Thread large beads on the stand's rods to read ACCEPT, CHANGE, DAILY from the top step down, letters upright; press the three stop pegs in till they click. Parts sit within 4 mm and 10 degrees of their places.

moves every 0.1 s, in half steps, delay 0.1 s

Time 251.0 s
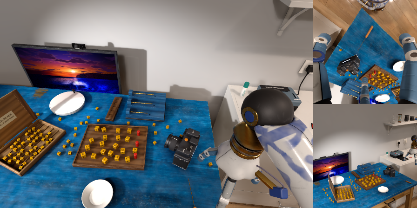C543 R546616306500600500400500493142t500418647i571541647m429541647e574591239

hold
R500498500t500506500i495497500m505497500
R500494500t500512500i490494500m510494500
R500494500t500511500i490494500m510494500
Rt500509499i491495499m509495499
Rt500506500i491495500m509495500
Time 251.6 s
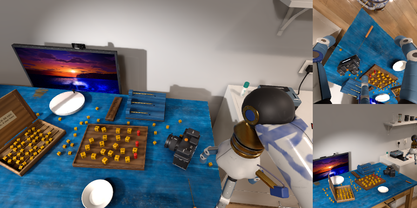C543 R546616306500600500400500493126t500429647i562535647m438535647e574591240

Rt500505500i490495500m510495500
Rt500506500i490494500m510494500
R500498500t500507500i490494500m510494500
R500494500t500508500i490494500m510494500
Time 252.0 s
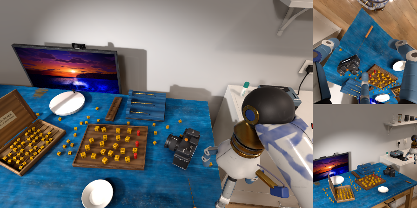C543 R546616306500600500400500493105t500436647i550529647m450529647e574591240

R500488500t500508500i490494500m510494500e500488500
R500480500t500508500i490494500m510494500e500476497
R500472500t500508500i490494500m510494500e500468497
R500466500t500508500i489494500m511494500e502464499
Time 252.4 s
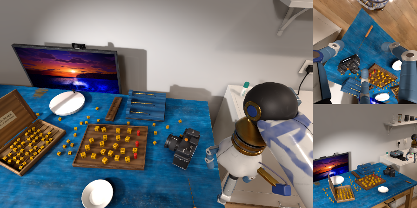C543 R546613306500600500400500493080t500446647i539522647m461522647e574589240

R500460500t500510500i489494500m511494500e500460500
R500452500t500512500i489494500m511494500e500460503
R500446500t500512500i489494500m511494500e498460507
R501452502t500512500i495497500m505497500e498460504
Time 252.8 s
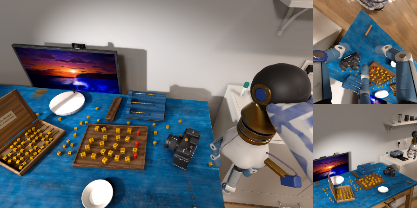C543 R546604306500600500400500493053t500458647i526515647m474515647e574580240

R500458500t500513500i495497500m505497500e500460500
R500460500t500513500e500460500
R502462499t500502499i496497498m504497498e502460499
R500460500t500510495i484491492m516491492e500460500
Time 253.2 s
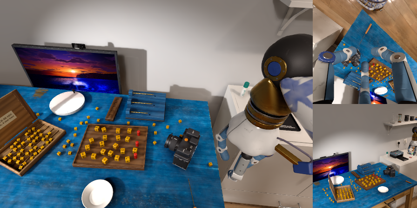C543 R546593306500600501400500493032t500474647i519511647m481511647e573571241

R500460500t500520489i473484482m527484482e499460498
R500460500t500501501i503502502m497502502e500460500
R502460499t500495504e502460499
R500462500t500492506e502460499
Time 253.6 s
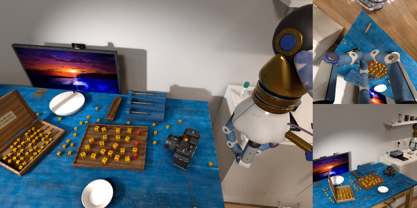C543 R546585306500600500400500493001t500487641i506501640m494501640e573562241

R500460500e500460500
R501460502e500460500
R500460500e499460498
R500458500e500460500
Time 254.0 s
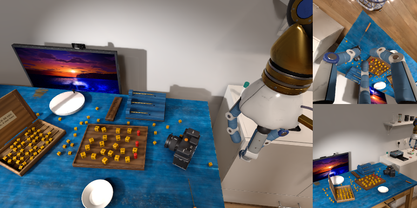C543 R546576306500600500400500493025t500479647i517510647m483510647e574553241

R500460500e500460500
R500462500e502460499
R500460500e500460500
R500458500e500460500
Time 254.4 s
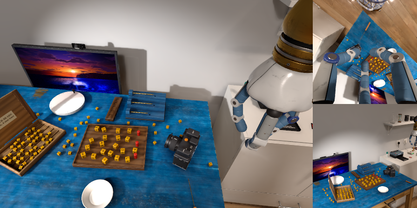C543 R546567306500600500400500493025t500479647i518510647m482510647e574544241

R500460500e499460498
R500462500e500460497
R500460500e502460499
R500458500e500460500
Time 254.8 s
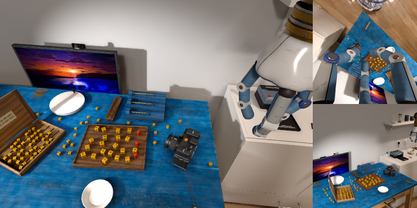C543 R546558306500600500400500493025t500479647i518510647m482510647e573535241

R500458500e500460500
R500460500e500460500
R503462500e502460499
R500460500e500460500
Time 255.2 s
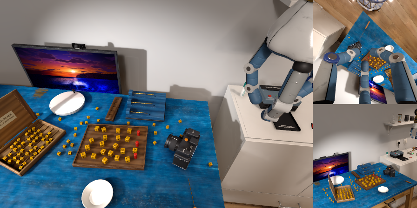C543 R546549306500600500400500493025t500479647i518510647m482510647e573526241

R500458500e500460500
R500462500e500460497
R500470500e502458493
R500478500e502466493
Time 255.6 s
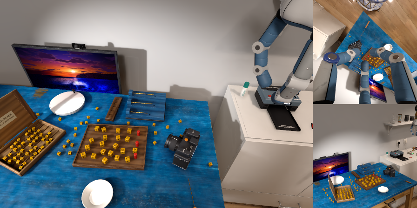C543 R546540306500600500400500493025t500479647i518510647m482510647e574517241

R500484500e502480496
hold
hold
hold
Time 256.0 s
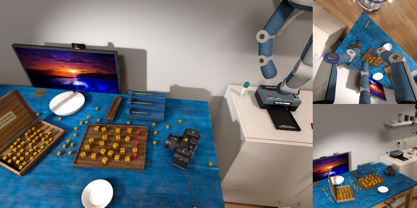C543 R546537306500600500400500493025t500479647i518510647m482510647e574512240

hold
B500501500
B500505499
B501511498
B502517498
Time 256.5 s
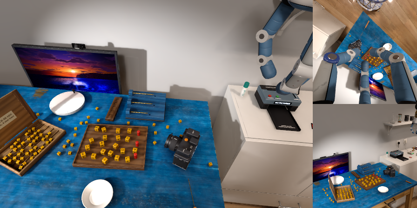C543 R546537306500600501400500493025t500479647i518510647m482510647e573513240

B503523497
B503528496
B503533495
B504538494
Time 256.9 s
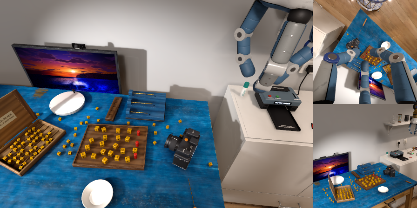C543 R537537306500600500400500494025t500479647i518510647m482510647e563513240

B505543493
B505546493
B505549493
B505551493
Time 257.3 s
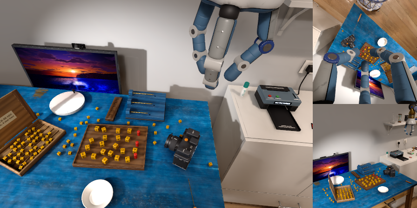C543 R520537308500600500400500496025t500479647i518510647m482510647e545513241

B506552492
B506553492
B505553492
B505552493
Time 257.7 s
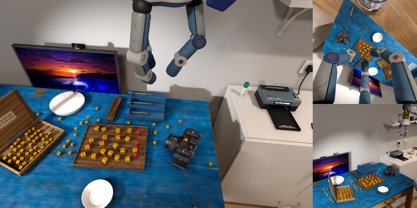C543 R499537310500600501400500499025t500479647i518510647m482510647e523513243

B505550493
B505548493
B505545493
B505541494
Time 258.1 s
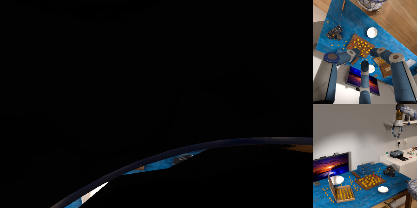C543 R478537313500600501400500501025t500479647i518510647m482510647e501513245

B504536495
B503531495
B502527496
B502521497
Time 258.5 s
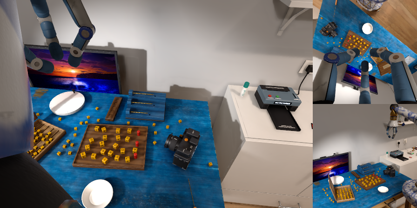C543 R463537315500600500400500503025t500479647i518510647m482510647e485513247

B502515498
B501509498
B501504499
B505502499
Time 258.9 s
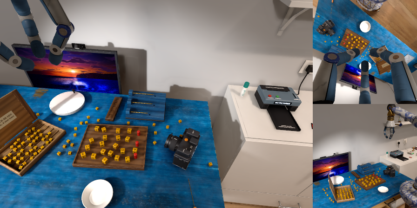C543 R457537316500600500400500503025t500479647i518510647m482510647e478513248

B512505499
B520509498
B527513496
B533515495
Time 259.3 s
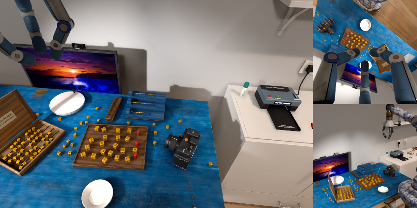C543 R456537321500600501400500504025t500479647i518510647m482510647e476513253

B537517495
B541518495
B543520494
B543520494
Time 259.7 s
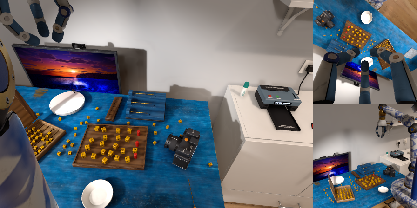C543 R450537338500600501400500505025t500479647i518510647m482510647e470513269

B542519494
B540518494
B537517495
B532515496
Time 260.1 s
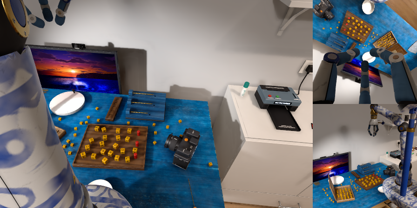C543 R444537358500600500400500507025t500479647i518510647m482510647e463513288

B526512497
B519509497
B511505498
hold
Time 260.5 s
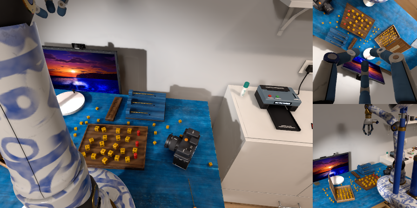C543 R441537370500600500400500508025t500479647i518510647m482510647e458513301

hold
hold
hold
hold
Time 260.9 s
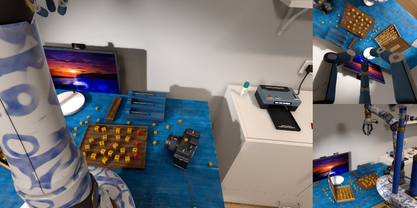C543 R441537371500600501400500508025t500479647i518510647m482510647e458513302

hold
hold
R500508503
R502524509498498501500
R503544516498496501500
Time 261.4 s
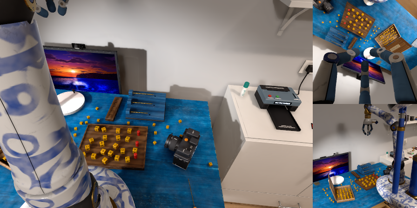C543 R440538371500600500400500508025t500479647i518510647m482510647e458513301

R507566520497494500500
R511588522496494501500
R515610521497494503500
R524634519498494504500
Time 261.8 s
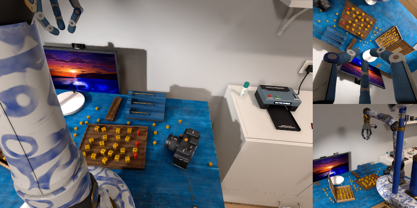C543 R442552375499600498400499505025t500479647i518510647m482510647e458512301

R541658520498494504500
R566686525
R589704521503498500500
R603702506506500500500
